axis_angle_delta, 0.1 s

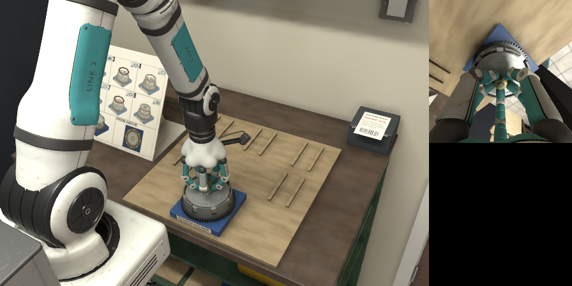R 442 1 98, 0 0 -100, -98 18 0, 22, tips 0 -18 146, 18 -6 147, 11 16 146, -12 16 146, -18 -6 147. Base. Camera -191 -444 845, 65 43 -63, 51 -86 -5

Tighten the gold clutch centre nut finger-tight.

position: -0.1 0.0 -0.1; rotation: -0.01 0.01 -1.00 7.0; gripper: 0.5; thumb: 0.0 0.6 -0.3; index: -0.8 0.2 -0.4; middle: -0.4 -0.6 -0.3; ring: 0.5 -0.7 -0.4; little: 0.7 0.3 -0.4
